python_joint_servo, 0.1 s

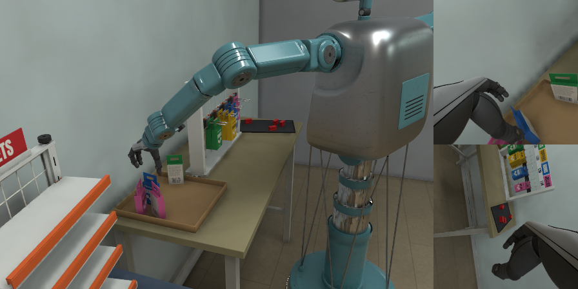R joints 39 101 -81 120 -38 -6 71, 358 -439 152, 44 -28 -85, 59 80 4, 24, tips 15 20 124, 15 74 126, 6 43 74. L joints -5 97 -38 72 -2 17 117, 373 666 151, 12 -14 -98, -94 -33 -7, 72, tips 15 -3 125, 24 -90 125, 6 -90 125. Torso joints 376. Base. Camera -626 1159 703, 72 -57 -40, -63 -78 -4
right.servo_j([0.689, 1.755, -1.422, 2.099, -0.657, -0.111, 1.236])
right.gripper.move(0.024)
right.move_thumb(0.015, 0.020, 0.124)
right.move_index(0.015, 0.074, 0.126)
right.move_middle(0.006, 0.043, 0.074)
left.servo_j([-0.092, 1.689, -0.669, 1.260, -0.032, 0.296, 2.050])
left.gripper.move(0.072)
left.move_thumb(0.015, -0.003, 0.125)
left.move_index(0.024, -0.090, 0.125)
left.move_middle(0.006, -0.090, 0.125)
torso.move(0.376)
base.move(0.000, 0.000, 0.000)

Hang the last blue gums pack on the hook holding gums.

right.servo_j([0.688, 1.755, -1.421, 2.100, -0.656, -0.111, 1.235])
right.move_thumb(0.016, 0.019, 0.124)
left.servo_j([-0.168, 1.590, -0.534, 1.203, -0.222, 0.298, 2.151])
left.move_index(0.023, -0.090, 0.125)
